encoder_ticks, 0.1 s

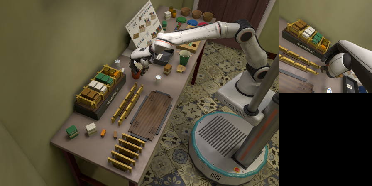R joints -59 30 69 -45 64 32, 498 597 200, 0 -2 -100, 94 35 -1, 15, tips 22 49 176, 33 85 178, 9 85 177, -14 57 93, -30 56 84. Torso joints 461. Base. Camera -298 1282 1188, 50 -44 -75, -64 -77 1
1377,2387,2834,1536,2776,2407,15,22,49,176,33,85,178,9,85,177,-14,57,93,-30,56,84,461,0,0,2048

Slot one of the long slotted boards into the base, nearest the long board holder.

1355,2488,2697,1540,2808,2379,20,21,46,177,34,87,178,9,87,178,-14,57,94,-30,56,85,461,0,0,2048
